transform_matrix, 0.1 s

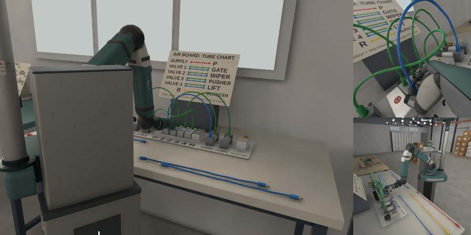R 327 -510 61, 80 -38 -46, -44 -90 -1, 1, tips 17 35 105, 18 57 109, 6 45 62. Base. Camera -801 168 502, 80 -52 -29, -54 -84 4
matrix: 0.411 -0.436 0.800 0.327 -0.207 -0.900 -0.384 -0.510 0.888 -0.007 -0.460 0.061; gripper: 0.001; thumb: 0.017 0.035 0.105; index: 0.018 0.057 0.109; middle: 0.006 0.045 0.062
base: 0.000 0.000 0.000

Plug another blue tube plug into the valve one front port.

matrix: 0.414 -0.438 0.798 0.327 -0.207 -0.899 -0.386 -0.510 0.886 -0.005 -0.463 0.062; gripper: 0.002; thumb: 0.017 0.033 0.105; index: 0.018 0.059 0.109; middle: 0.007 0.045 0.062
